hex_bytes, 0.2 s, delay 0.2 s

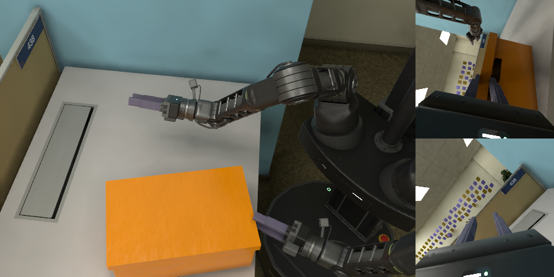R -199 989 898, -99 -8 14, 6 58 81, 44. L 172 1115 557, -89 -1 46, -2 100 0, 28. Camera 1264, 2 80 61, 100 -3 0

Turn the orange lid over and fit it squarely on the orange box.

8008008008008008009A57F97F87BC8008008187D7
